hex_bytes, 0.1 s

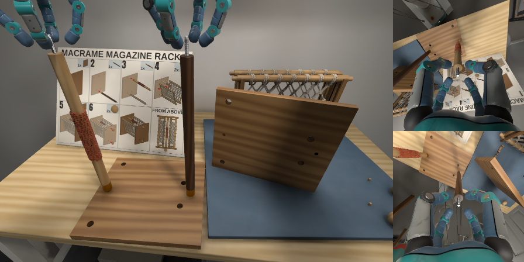R -14 39 284, 0 100 0, 92 0 -38, 37, tips 0 -25 122, 25 0 122, 0 25 122, -25 0 122. L -209 42 299, 0 100 0, -92 -1 -38, 38, tips 0 26 122, 26 0 122, 0 -25 122, -26 0 122. Base. Head -16 34. Camera 383, 0 56 83, 100 0 0

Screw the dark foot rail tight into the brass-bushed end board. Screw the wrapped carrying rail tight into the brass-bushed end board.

803803883800800800C558008008008008008008008008008008008008027FB878800800800D238007AA7DA7918007CE8008757CE8728007D4800800800800800
